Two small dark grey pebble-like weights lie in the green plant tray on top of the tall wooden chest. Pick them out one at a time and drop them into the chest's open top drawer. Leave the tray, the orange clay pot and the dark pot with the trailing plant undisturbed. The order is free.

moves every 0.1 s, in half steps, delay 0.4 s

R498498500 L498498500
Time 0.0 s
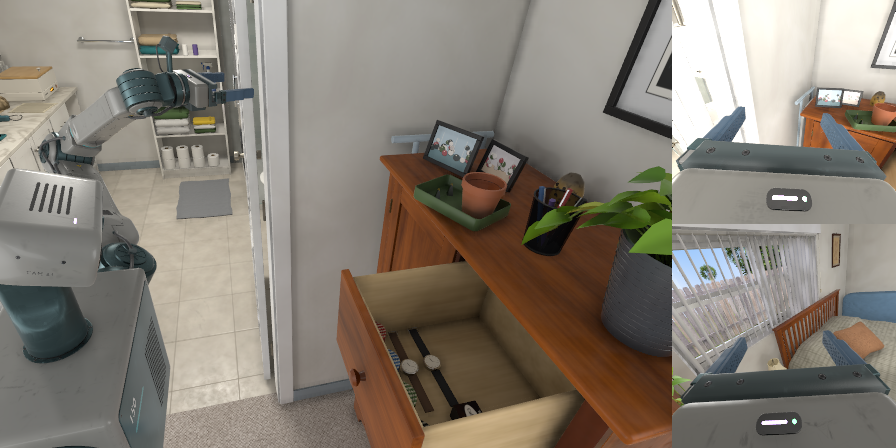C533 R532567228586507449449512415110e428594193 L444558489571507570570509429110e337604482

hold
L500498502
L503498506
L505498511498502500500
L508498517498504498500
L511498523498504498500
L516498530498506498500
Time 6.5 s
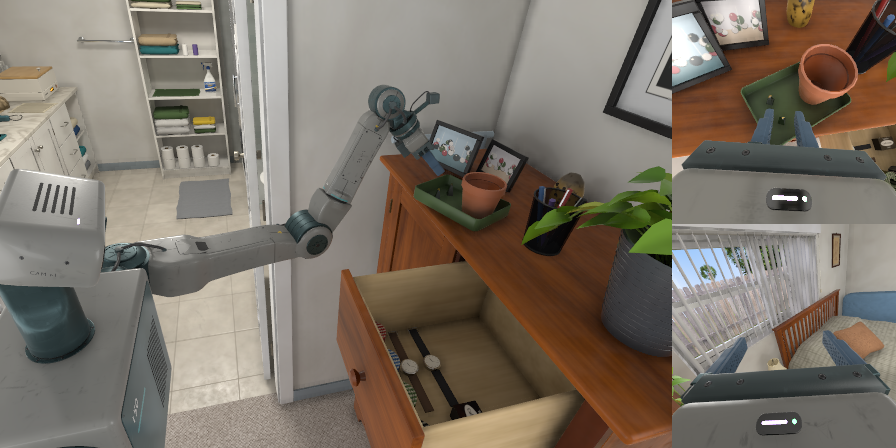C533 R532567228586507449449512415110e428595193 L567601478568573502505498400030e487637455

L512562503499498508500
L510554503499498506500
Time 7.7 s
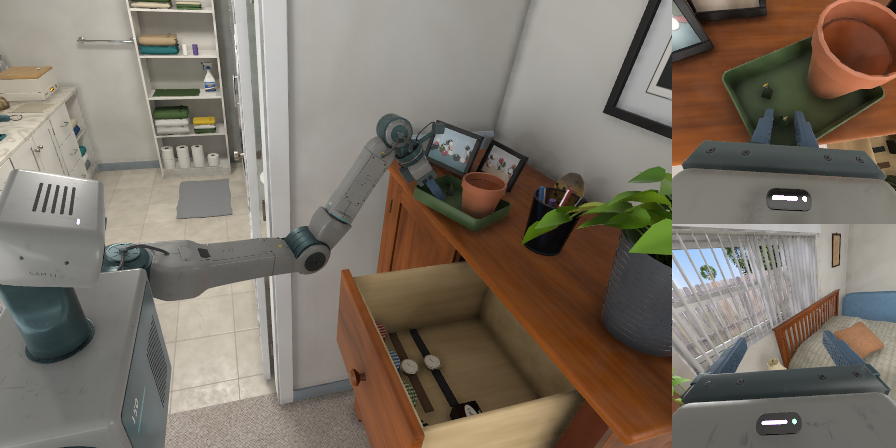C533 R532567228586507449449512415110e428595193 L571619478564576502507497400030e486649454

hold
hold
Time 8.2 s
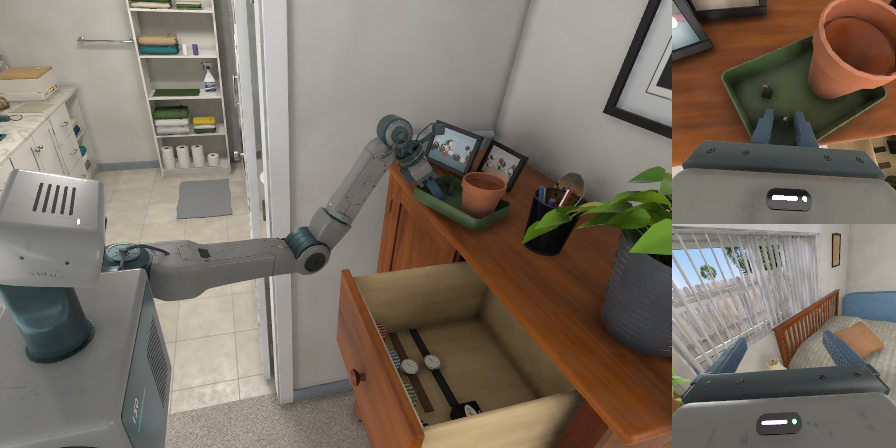C533 R532567228586507449449512415110e428595193 L572620478564577502507497400030e486649454

L496480502
L496462500
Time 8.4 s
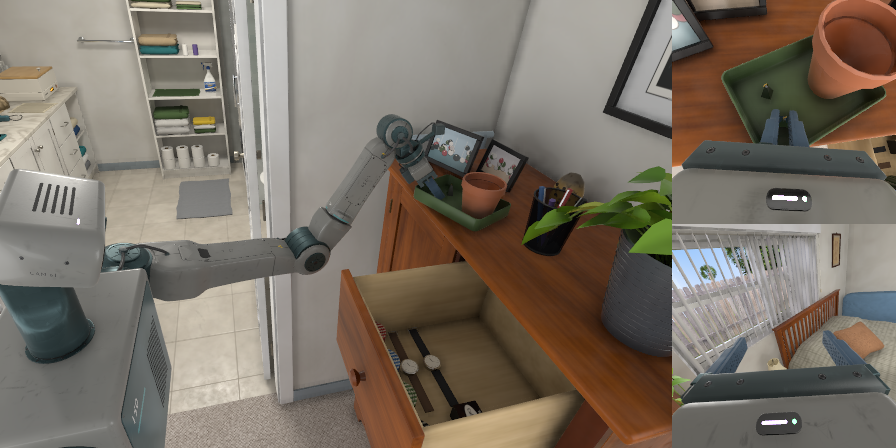C533 R532567228586507449449512415110e428595193 L572619478564577502507497400012e486649454

L496446500
L496436500
L496430500
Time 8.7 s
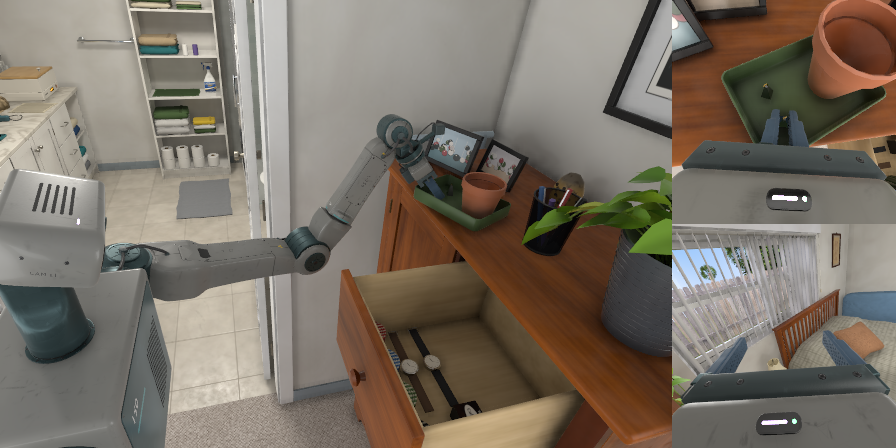C533 R532567228586507449449512415110e428595193 L572619478564577502507497400012e486648454

L496442500
hold
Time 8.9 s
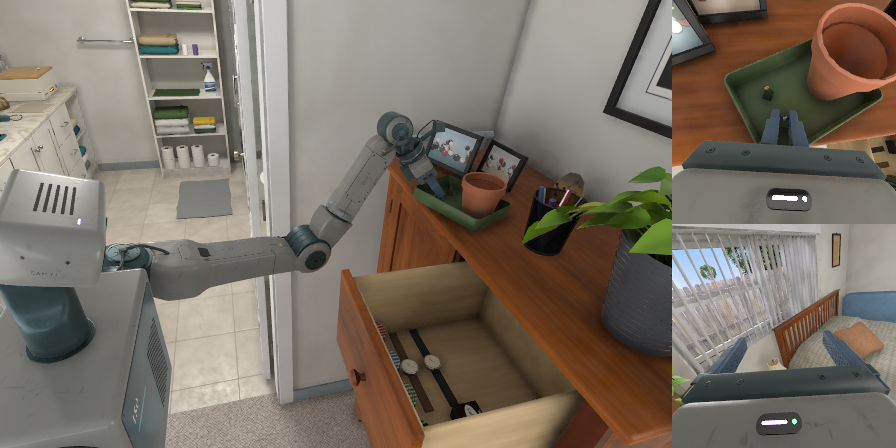C533 R532567228586507449449512415110e428595193 L572617478564577502507497400012e487647454

hold
hold
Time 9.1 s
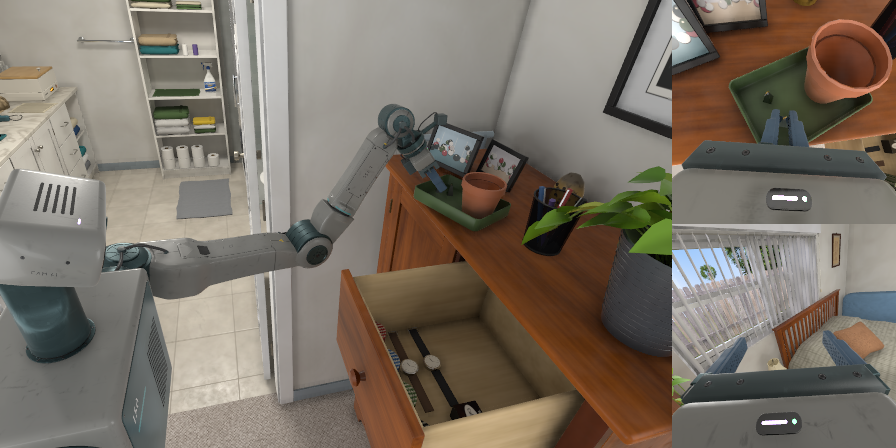C533 R532567228586507449449512415110e428595193 L572611478564577502506497400012e488640453

hold
hold
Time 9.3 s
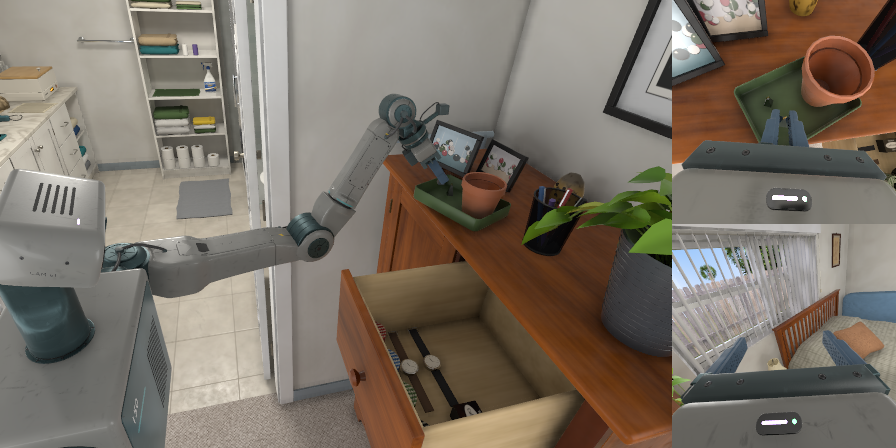C533 R532567227586507449449512415110e428595193 L571606477564577502506497400012e488636453

L492494483501508494500
L487492461501516490500
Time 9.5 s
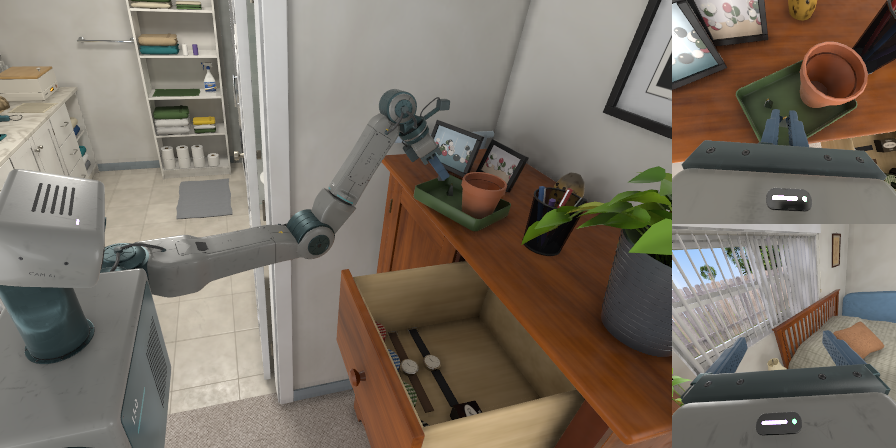C533 R532567227586507449449512415110e428595193 L571605477564577502507497400012e488636453

L483492438502526484500
L481494422500534482500
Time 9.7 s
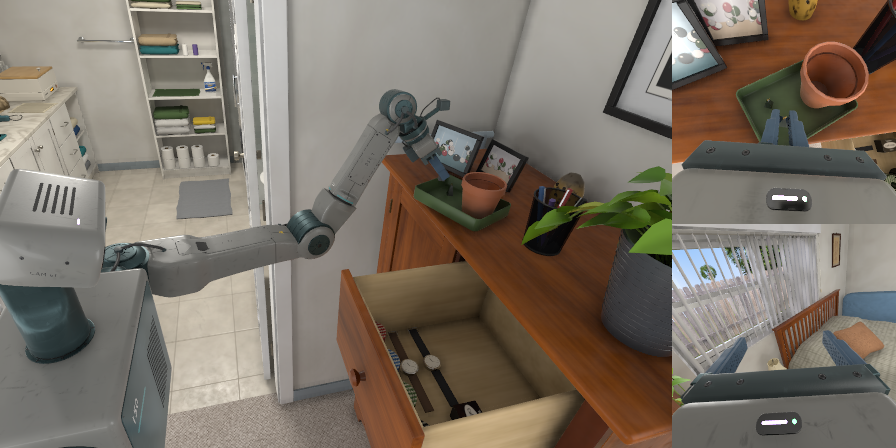C533 R532567228586507449449512415110e428595193 L572605478564577502507497400012e488636453

L477502408502540480500
L476510398500542480500
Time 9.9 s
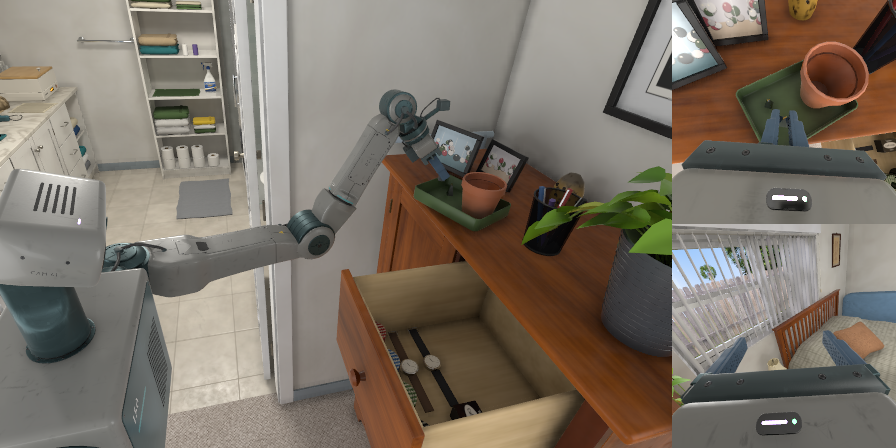C533 R532567228586507449449512415110e428595193 L572605477565576502506497400012e488636453

L475524388500544482500
L474536382498546486500
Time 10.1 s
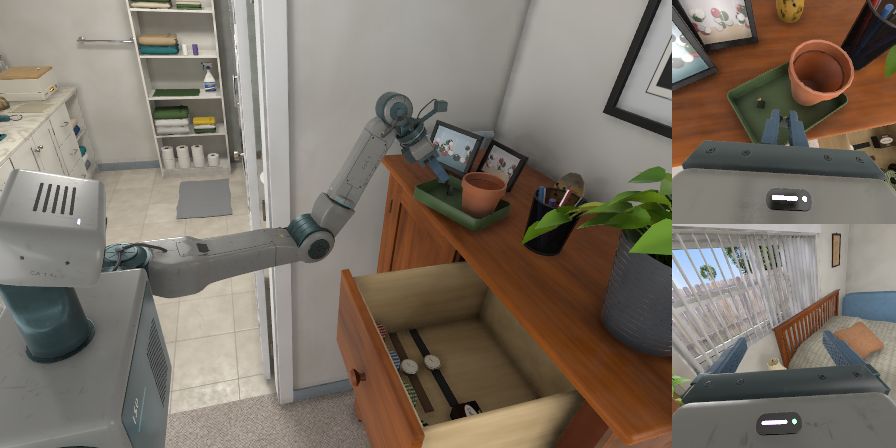C533 R532567228586507449449512415110e428595193 L570604471569572496497498400012e488642452

L474550378499548488500
L473560376497548492500
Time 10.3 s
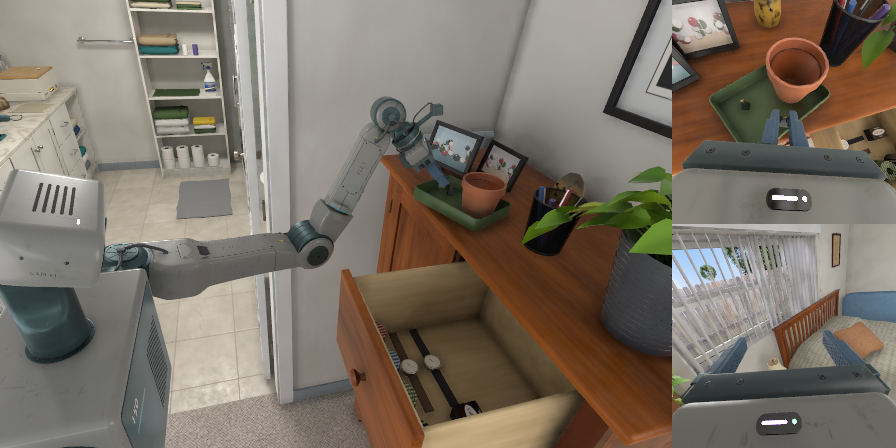C533 R532567228586507449449512415110e428595193 L568605463572568488485500401012e488647452

L477570376497548494500
L482576379496546496500
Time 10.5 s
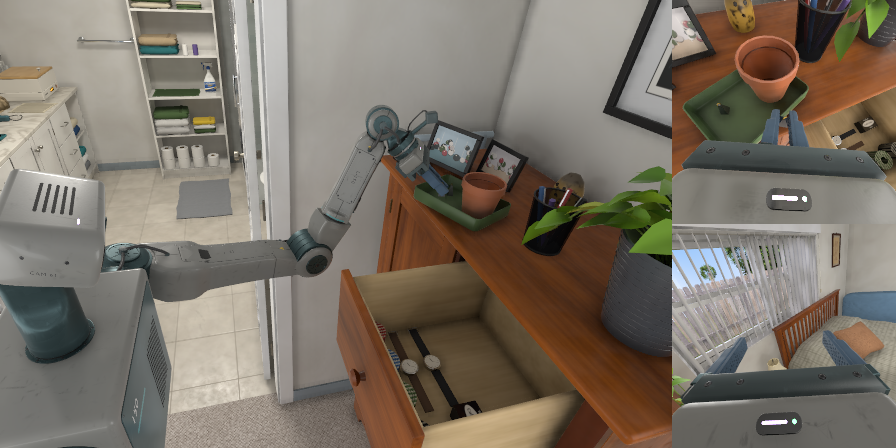C533 R532567228586507449449512415110e428595193 L567607453574564479472501404012e487654450

L493580386494540497500
L504578397494534497500
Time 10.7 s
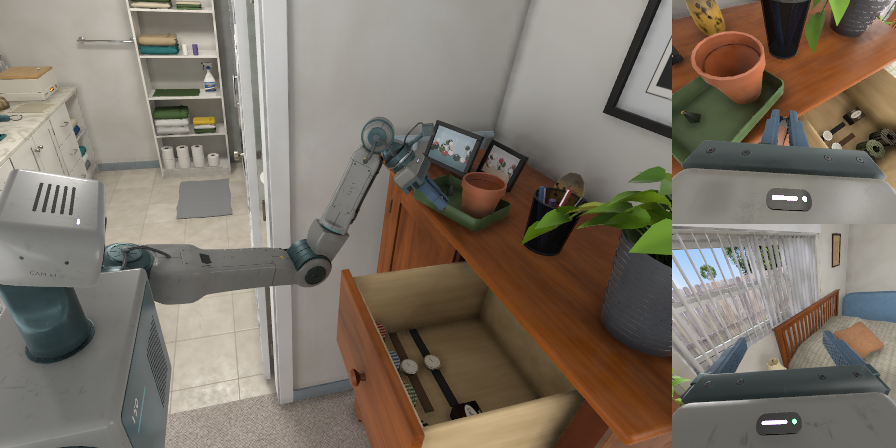C533 R532567228586507449449512415110e428594193 L565610445573562472463502407012e487657448

L520566415494524497500
L532550434493514495500
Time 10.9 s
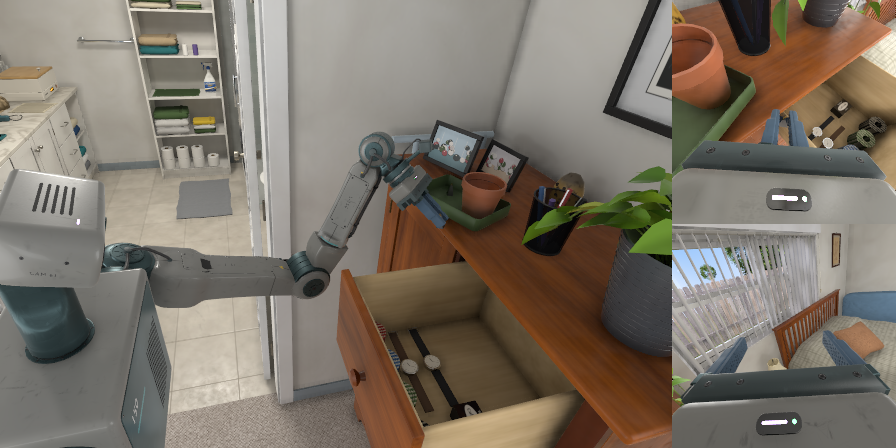C533 R532567228586507449449512415110e428594193 L563618432568560459447502415012e487667442

L535534456493506495500
L529520472495502495520
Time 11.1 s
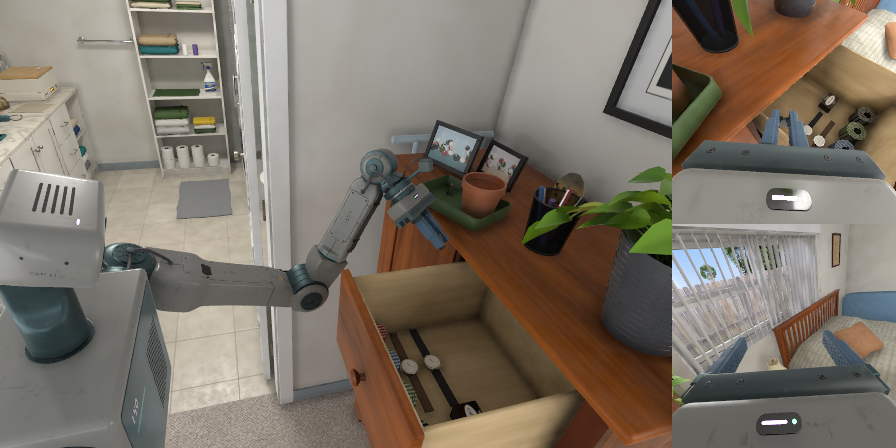C533 R532567227586507449449512415110e428594193 L562623424564559452439501421012e486670440

L517508488
L506502497498498498500
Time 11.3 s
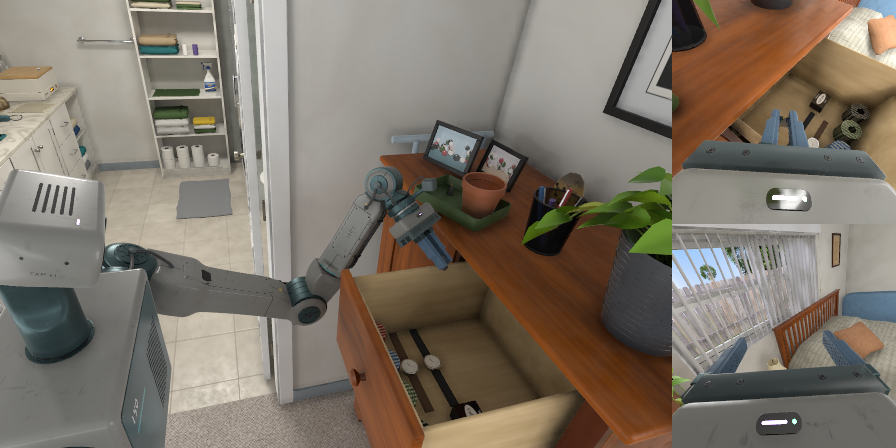C533 R532567227586507449449512415110e428594193 L564630416561558445433501426012e486676434

hold
hold
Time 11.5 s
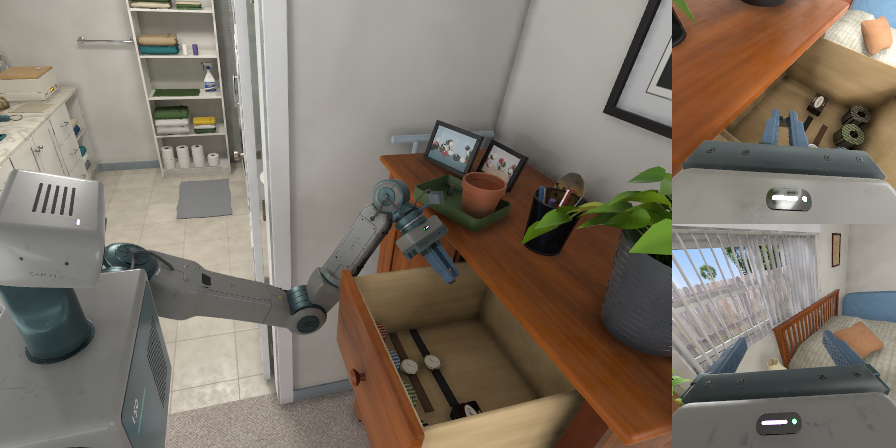C533 R532567227586507449449512415110e428594193 L567633411560556443431500428012e486678430

L496496502500500498500
hold
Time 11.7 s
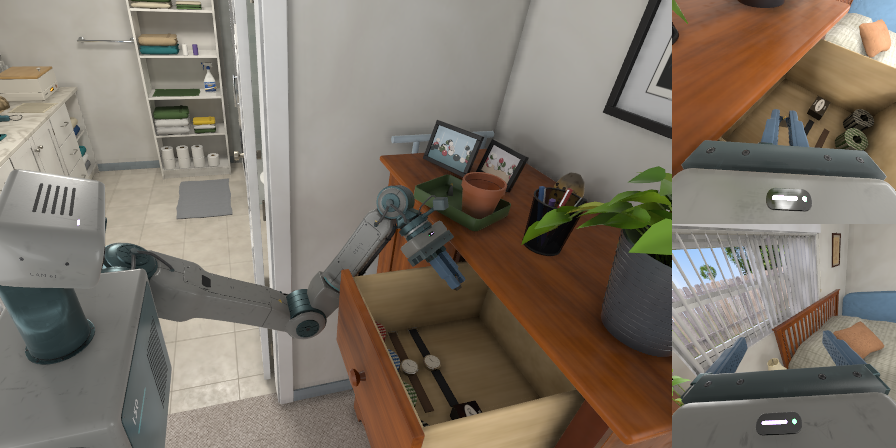C533 R532567227586507449449512415110e427594193 L570635409560554442431500428024e486679428

hold
hold
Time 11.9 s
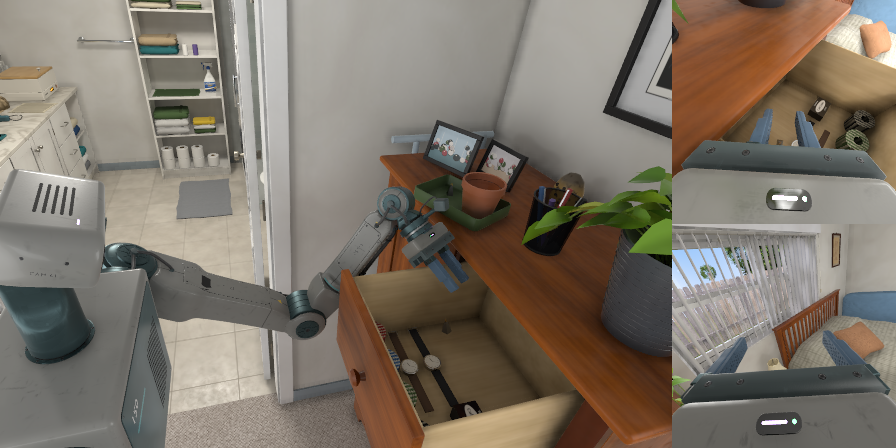C533 R532567228586507449449512415110e427594193 L570635409561554442431500427032e486679428

L479492513500502504500
L461482527503502508500
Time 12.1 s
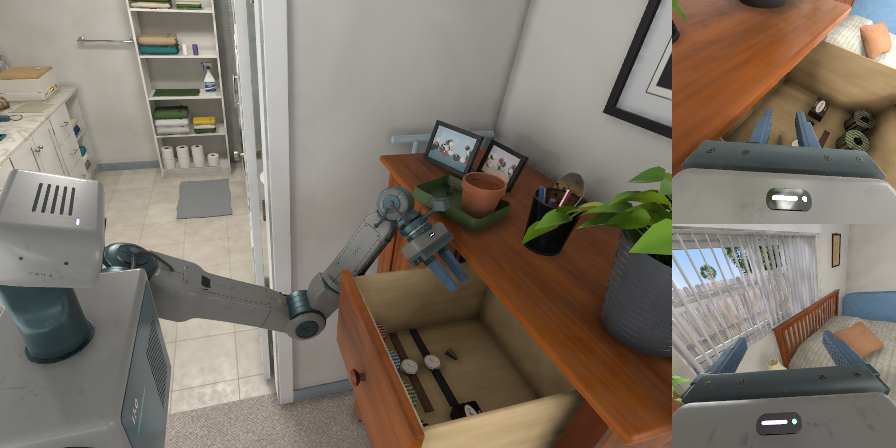C533 R532567227586507449449512415110e428594193 L570635409561554442431500427032e486679428

L447464549503498510500
L445448567505492507500
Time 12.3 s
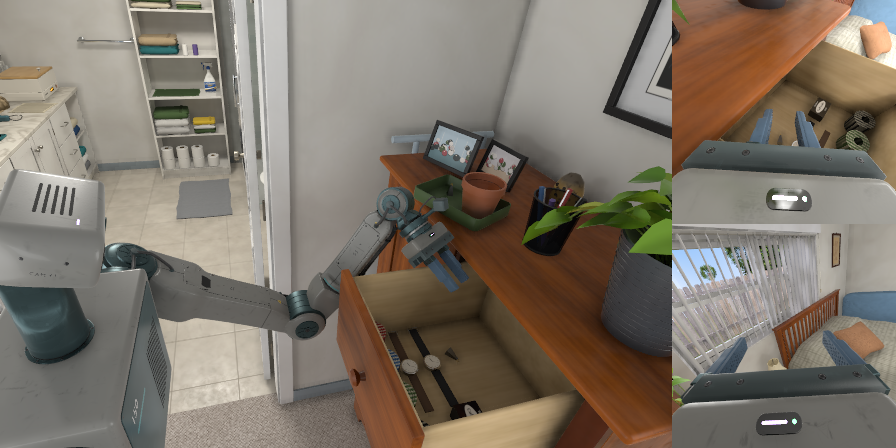C533 R532567227586507449449512415110e428594193 L570635409561554442431500428032e486679428

L460432587506484503500
L476424602506478501500
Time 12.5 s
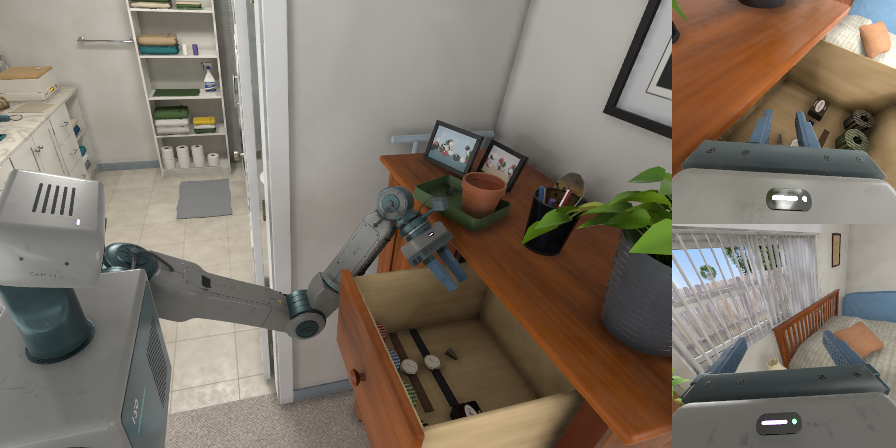C533 R532567227586507449449512415110e427594193 L569634410560554442431500428032e486679428

L493420612506472499500
L506422616506468499497
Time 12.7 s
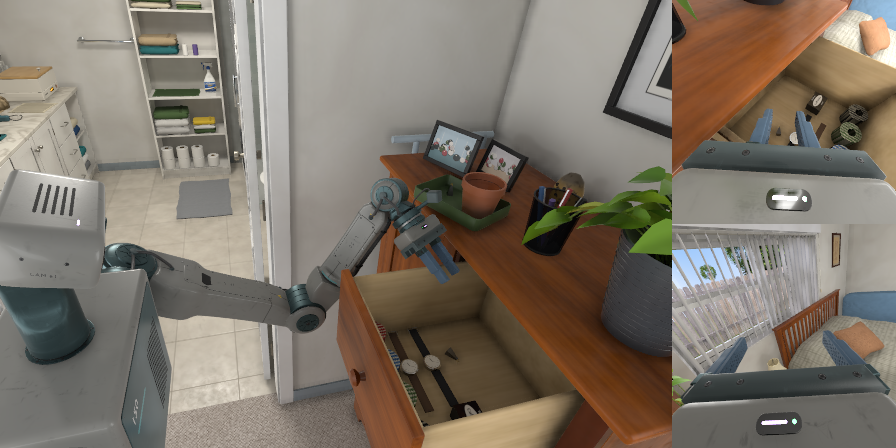C533 R532567227586507449449512415110e427594193 L563630415559557444432498427032e486676435

L514426619506464499500
L519430623506462501500
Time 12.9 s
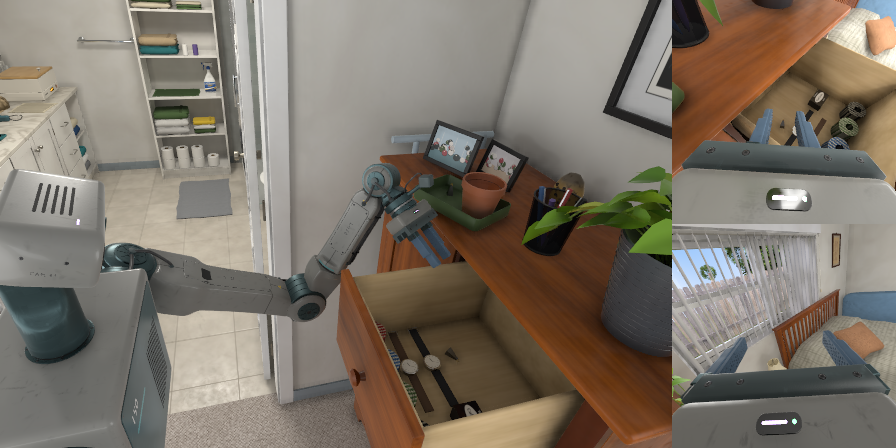C533 R532567228586507449449512415110e428594193 L561624424562559448436500423032e485671441

L521440626504460504500
L523448630505458507500
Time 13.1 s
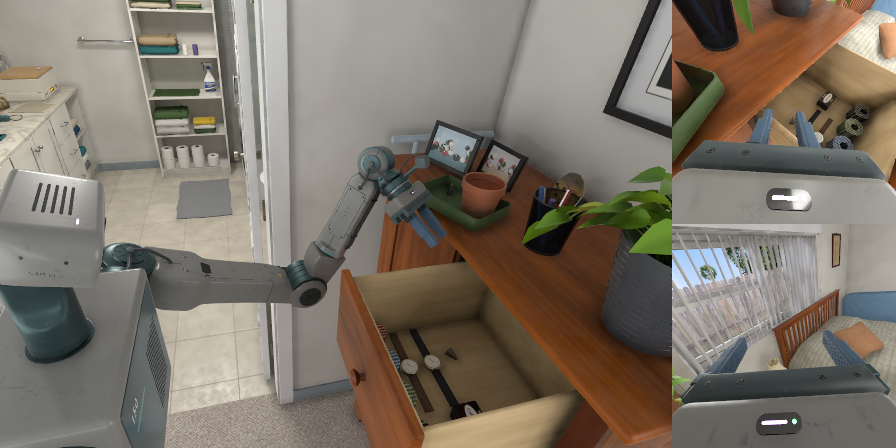C533 R532567228586507449449512415110e428595193 L561617433567560455444501417032e485665447

L530458633503456508500
L536466631503456510500
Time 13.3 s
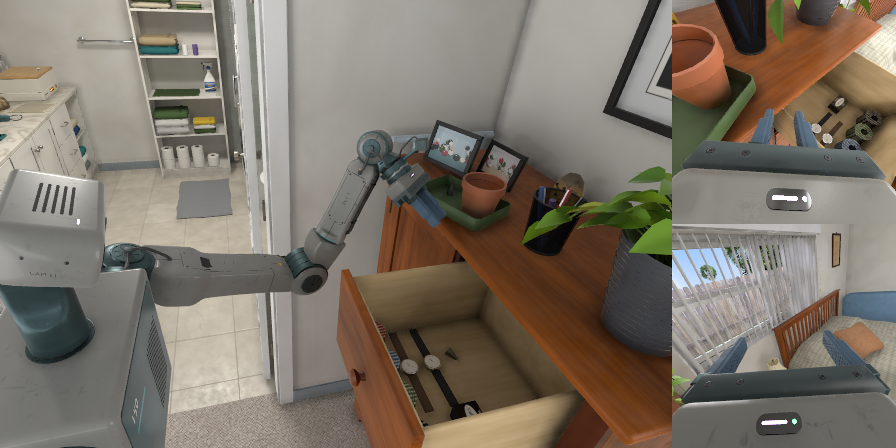C533 R532567228586507449449512415110e428595193 L563611444571561464453502412029e485659451

L538476620503458510500
L539484604503462508500
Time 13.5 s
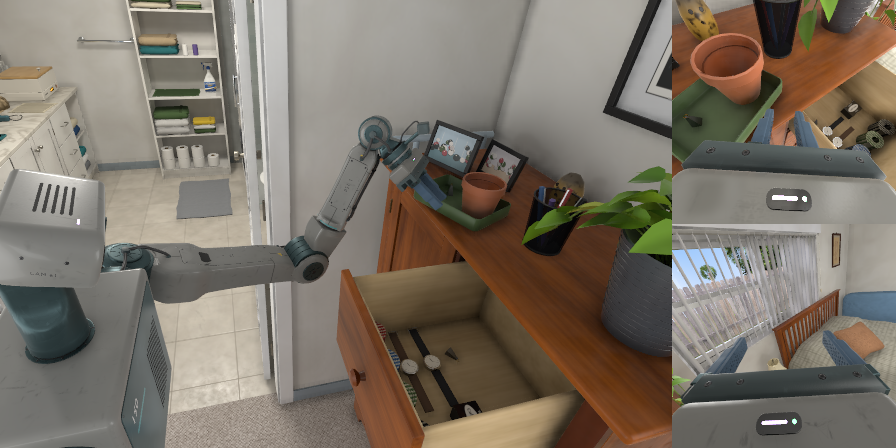C533 R532567228586507449449512415110e428595193 L565607455573562473464503407029e485652454

L536488582503470506500
L530490563502476504500
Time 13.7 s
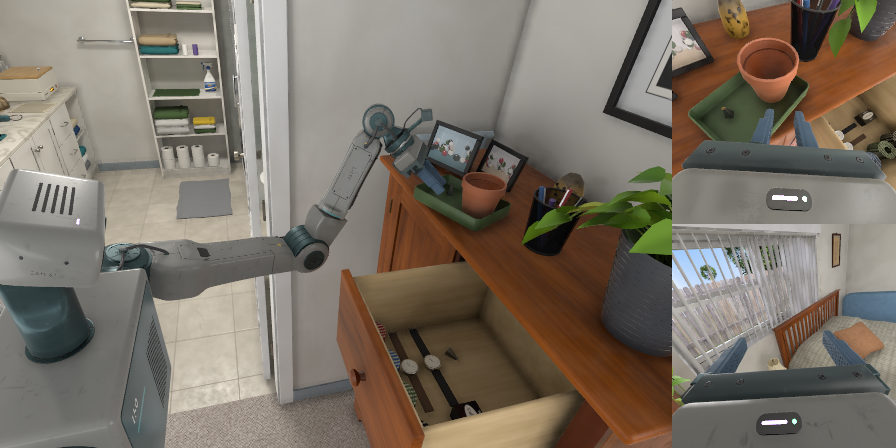C533 R532567228586507449449512415110e428595193 L568604466574565483476502403029e485646456

L519494538
L506496517502492500500
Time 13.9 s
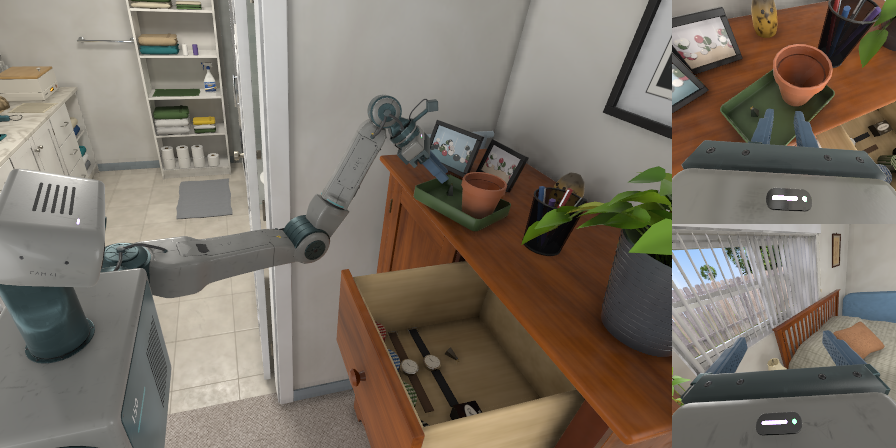C533 R532567228586507449449512415110e428595193 L572602476574567492487502401029e486640457

hold
hold
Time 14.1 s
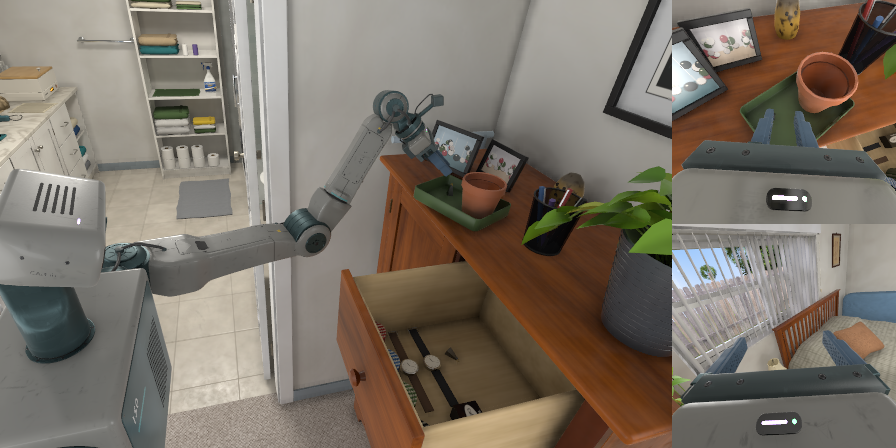C533 R532567228586507449449512415110e428595193 L575601482573568498495503400029e486635457

hold
L504522504500500502500
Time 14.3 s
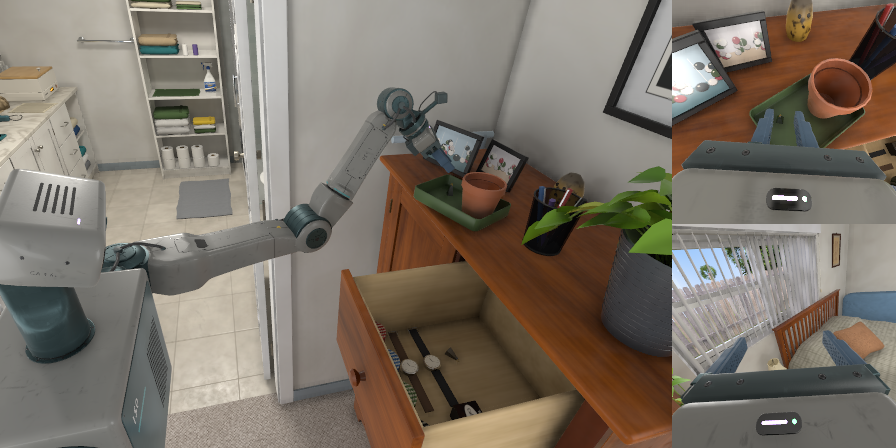C533 R532567228586507449449512415110e428595193 L576601484573569500498503400029e486634457

L513544505500498502500
L517562506500496504500
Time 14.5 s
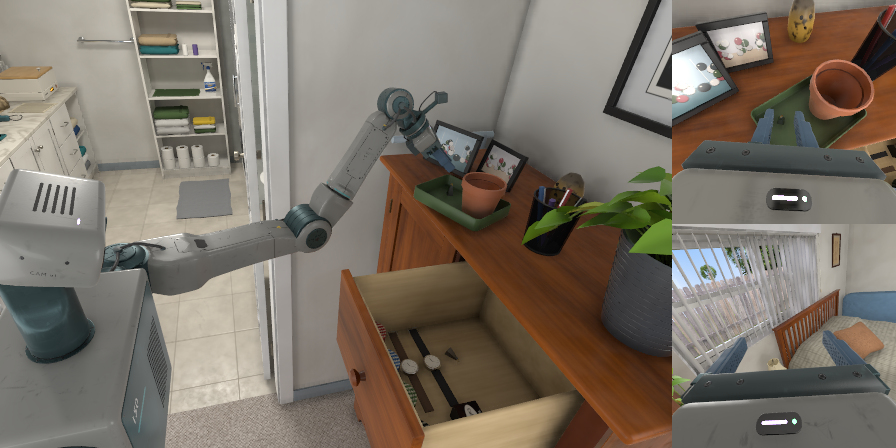C533 R532567228586507449449512415110e428595193 L576601484573568501498503400029e486634456

L517562506500496504500
L515554504
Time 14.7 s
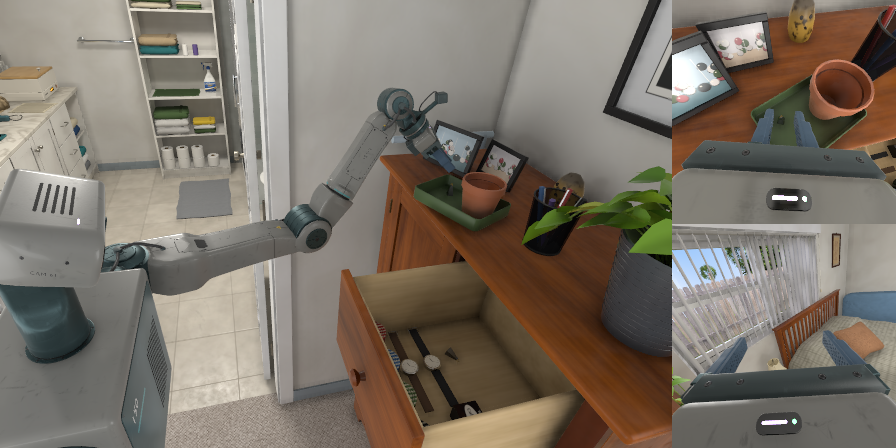C533 R532567228586507449449512415110e428595193 L576602484573568501498503400029e486634456

L510546503
L506536501
